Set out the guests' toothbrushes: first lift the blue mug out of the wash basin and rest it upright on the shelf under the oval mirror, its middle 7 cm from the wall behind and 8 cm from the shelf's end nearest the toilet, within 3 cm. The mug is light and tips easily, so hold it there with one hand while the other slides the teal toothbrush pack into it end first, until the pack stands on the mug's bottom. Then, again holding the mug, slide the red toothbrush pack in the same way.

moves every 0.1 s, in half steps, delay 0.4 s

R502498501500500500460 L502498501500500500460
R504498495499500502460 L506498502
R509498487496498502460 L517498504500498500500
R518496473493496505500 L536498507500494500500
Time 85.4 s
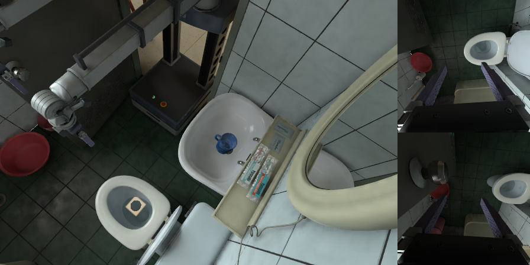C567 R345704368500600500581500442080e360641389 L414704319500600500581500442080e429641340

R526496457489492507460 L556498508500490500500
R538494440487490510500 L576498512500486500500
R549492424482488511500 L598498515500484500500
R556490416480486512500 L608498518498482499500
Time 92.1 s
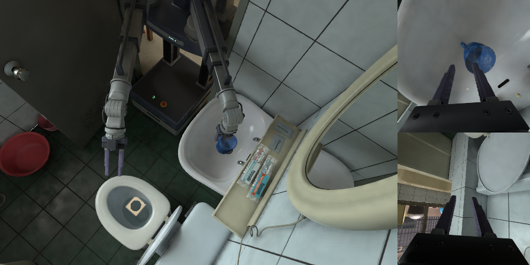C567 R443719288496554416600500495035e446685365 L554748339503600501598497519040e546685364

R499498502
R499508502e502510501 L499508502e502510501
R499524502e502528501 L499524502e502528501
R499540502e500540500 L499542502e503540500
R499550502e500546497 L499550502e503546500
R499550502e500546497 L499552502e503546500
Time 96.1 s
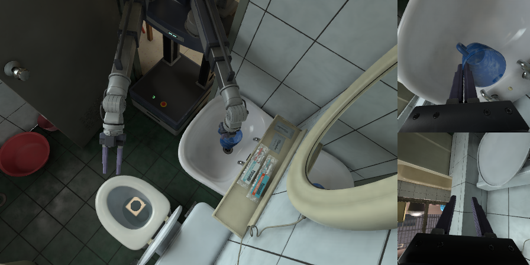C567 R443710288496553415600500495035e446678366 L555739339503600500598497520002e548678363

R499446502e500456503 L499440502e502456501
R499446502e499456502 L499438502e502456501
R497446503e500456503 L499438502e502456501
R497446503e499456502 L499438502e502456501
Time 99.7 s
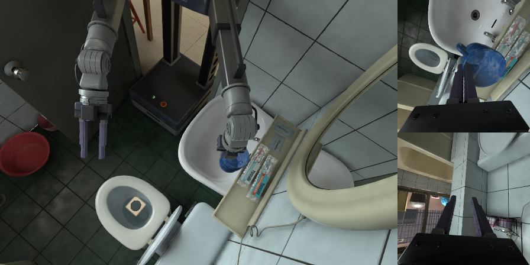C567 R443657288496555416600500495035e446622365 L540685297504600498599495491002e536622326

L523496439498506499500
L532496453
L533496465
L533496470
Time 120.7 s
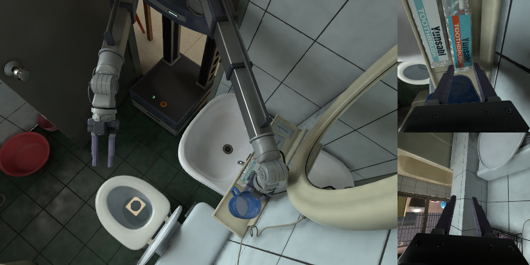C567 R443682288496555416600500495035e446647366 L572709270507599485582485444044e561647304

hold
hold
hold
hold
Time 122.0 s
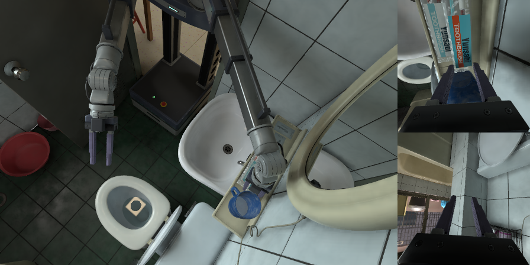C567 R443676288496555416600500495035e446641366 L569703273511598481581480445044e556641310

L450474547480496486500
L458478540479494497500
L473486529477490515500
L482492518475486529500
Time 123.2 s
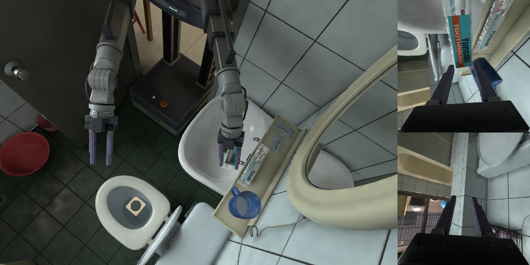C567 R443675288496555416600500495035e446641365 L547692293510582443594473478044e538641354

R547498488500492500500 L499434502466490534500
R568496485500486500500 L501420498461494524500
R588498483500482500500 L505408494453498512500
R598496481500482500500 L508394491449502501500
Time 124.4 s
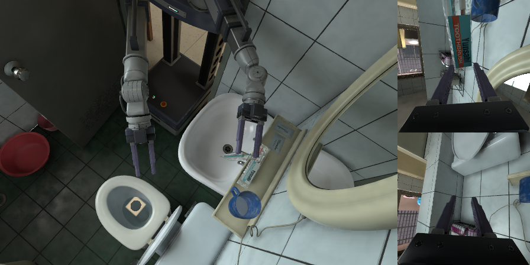C567 R481675280516554418598500519035e468641357 L550647291484508402598514485044e552641376

R608494503498480499500 L536450439476508498500
R607494504498482499500 L535470438486506498500
R607492507496482499500 L526482451492504501500
R603492509496482499500 L513488472
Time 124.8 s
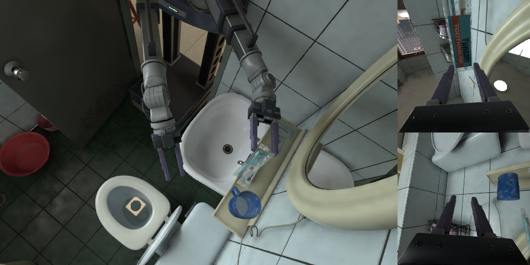C567 R503675279527554420595500532035e482641354 L554625286481474405598503480044e557641369

R592492510498484499500 L503494490497502500500
R580494511498486499500 L500496497
R553494509498490499500 L499496502
R532494506498492499500
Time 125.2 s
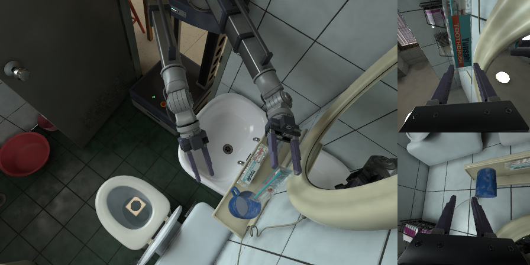C567 R527674279538553424590500545035e496641352 L562619273477463410597500476044e567641354

R513496503
hold
R499496502
hold
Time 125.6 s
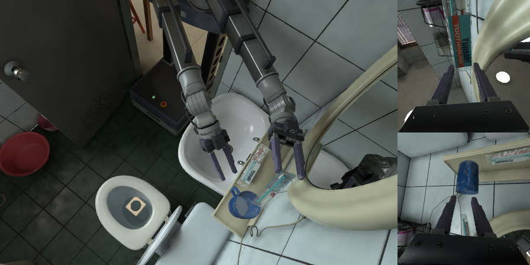C567 R544674281545552427585500553035e507641351 L563618272477463410597500475044e568641351

hold
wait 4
R499500502 L497500500
R499512502e501514498 L497512500e501514498
R499528502e501530498 L497528500e500530500
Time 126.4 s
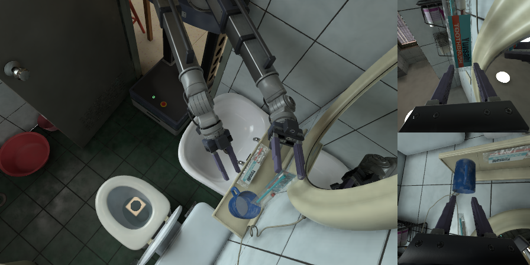C567 R545674281547551428584500555035e508641350 L563618272477463410597500475044e568641352

R499544502e503542497 L497542503e502542501
R499552502e504546495 L497552503e500546503
R499554502e504546495 L499554502e503546503
R499550502e503544497 L499550502e503544500
R499544502e501544498 L499544502497500500500e501544498
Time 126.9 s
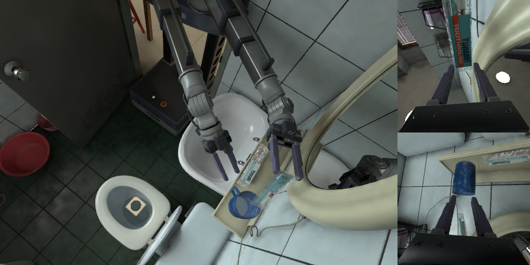C567 R545677281547551428584500555035e508644350 L563621272477463410597500475044e568644351

R499534502e499544502 L499534502e500544497
R499518502e499528502 L499518502e500528497
L497502503
hold
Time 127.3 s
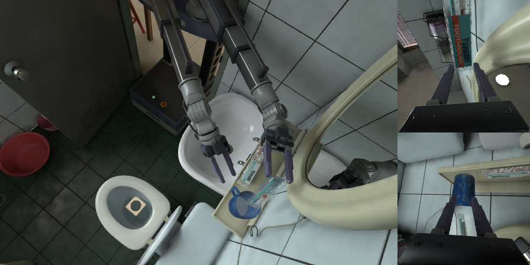C567 R545688281546553429584500555035e508655350 L563633272476464410597500475044e568655352

hold
hold
R505498491
R513498479
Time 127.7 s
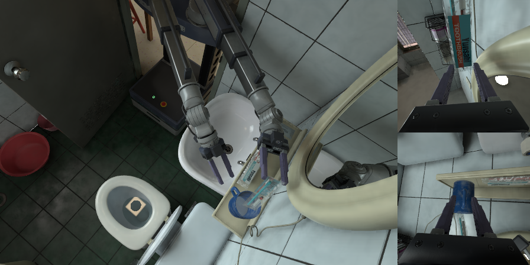C567 R546693281547551428584500555035e508661350 L563638272477463410597500475044e568661351

R520498467
R524496463
R520496467
R514496478
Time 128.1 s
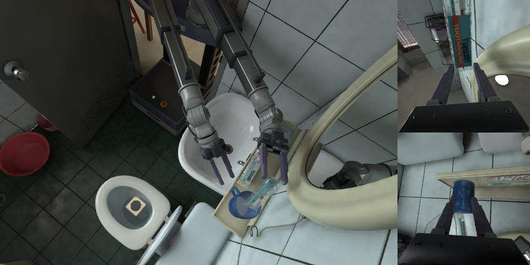C567 R546693280547551428584500555035e508661350 L563638272477463410597500475044e568661352

R506496490
R501496498500500500500
R499496502500500500465
hold
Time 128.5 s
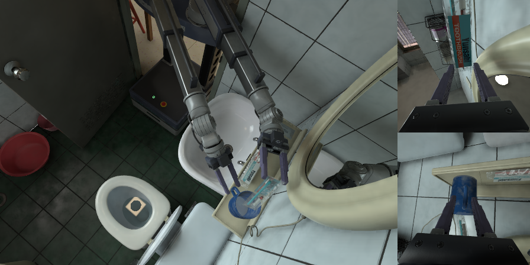C567 R551693272547551428584500555035e513661342 L563638272477463410597500475044e568661352

hold
hold
hold
hold
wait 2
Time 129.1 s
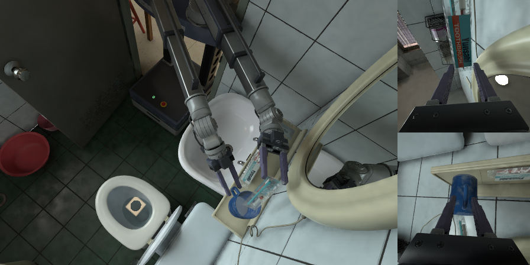C567 R552693272547551428584500555034e514661341 L563638272477463410597500475044e568661352

hold
hold
hold
hold
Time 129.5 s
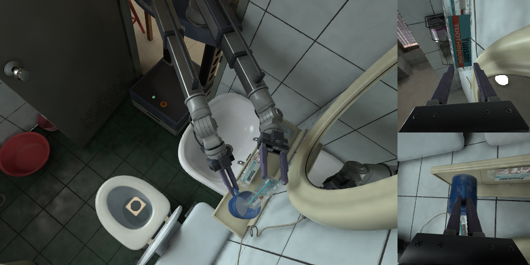C567 R552693272547551428584500555010e514661341 L563638272477463410597500475044e568661352

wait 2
L497504495504500498500
L493516486510500498500
L491528477515500495500
L489538470521500494500
L489546464524500494500
L489548464524500494500
L490546465524500494500
L490546465524500494500
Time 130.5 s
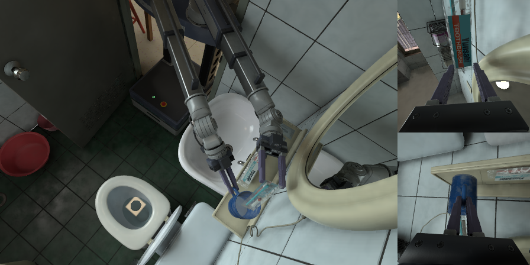C567 R552693272547551428584500555010e514661341 L562641269476469408597500475044e568661350

L487544466522500493500
L488542468521500494500
L491532477517500496500
L495522485511500496500
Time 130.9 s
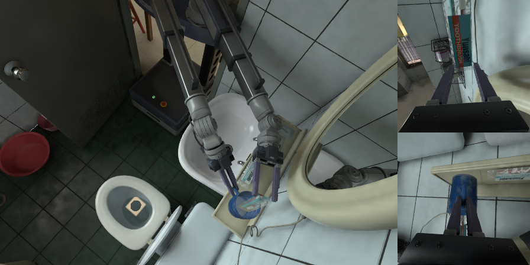C567 R552693272547551428584500555010e514661341 L560652261475485404597500475044e567661345

L497514492508500497500
L497510492507500498500
L497506495
L497502497503500500500
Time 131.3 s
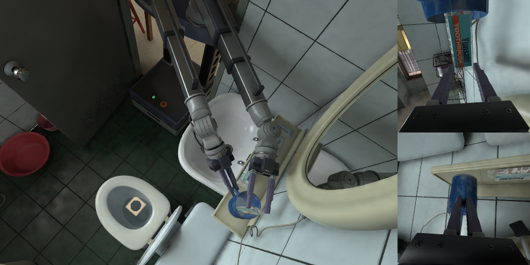C567 R552693272547551428584500555010e514661341 L558661253475501403597500475044e566661338

hold
hold
hold
L499496502500500500516
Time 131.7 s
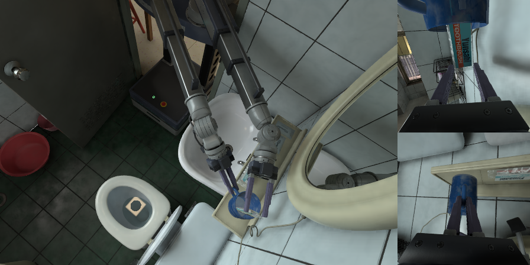C567 R552693272547551428584500555010e514661341 L557664252475505403597500475044e565661337

R499496502
hold
hold
L499494502
hold
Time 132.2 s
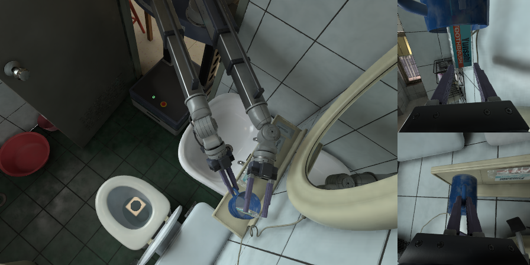C567 R552693272547551428584500555010e514661341 L557664252475505403597500475044e565661336

R499496502500500500525 L499496507
L501496517500498500500
L504496532500496500500
L507496548500496500500
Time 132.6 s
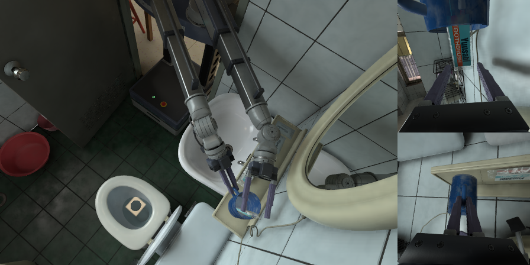C567 R552693272547551428584500555010e514661341 L557664252475505403597500475060e565661336

R497496503 L505494549500496500500
R496496505 L503494537
R489496517500496500500 L500496521
R479496534500492500500
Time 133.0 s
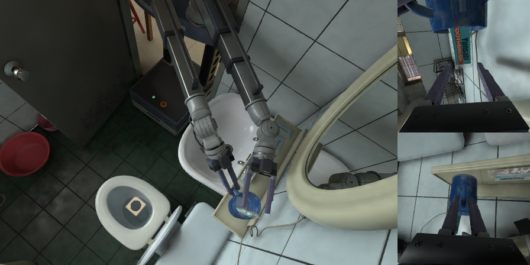C567 R552693272547551428584500555025e514661341 L558664256476505403597500476060e565661340

R472494542500490500500
R477494536500492500500
R486496522
R494496510501498498500
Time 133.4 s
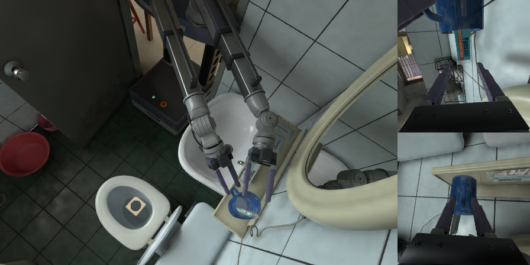C567 R550693274548551429583500556035e513661342 L559664263478505403597500478060e565661348

hold
R497496500
hold
R499492502 L499492502
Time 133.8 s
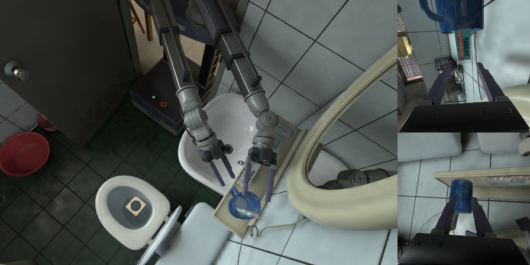C567 R547693280552551431580500560035e506661347 L559664263478505403597500478060e565661348

R499480502e501482498 L499478502e498482499
R499462502e501466498 L499460502e498466499
R499448502e500456500 L497448503e499456502
R499444502e500454503 L497444503e499454502
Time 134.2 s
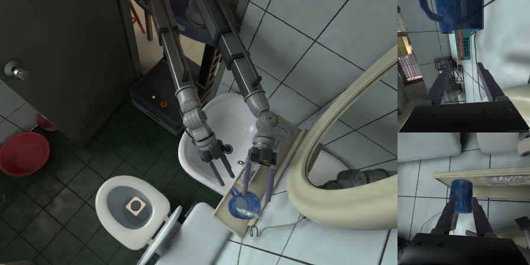C567 R546693280552551432580499560035e506661347 L559664263478505403597500478060e565661348

R499446502e500456500 L499446502e500456500
R499456502e501458498 L499456502501498498500e498458499
R499474502e503474497 L499472502e500474500
R499490502
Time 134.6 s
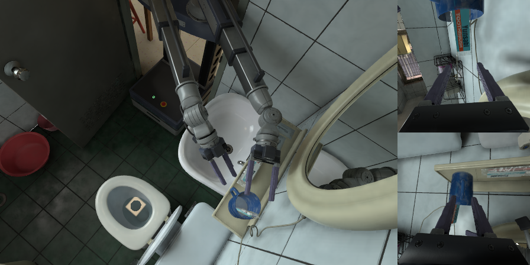C567 R546685280552551432580499560035e506654347 L559657263478505403597500478060e565654348

hold
hold
hold
R496496502
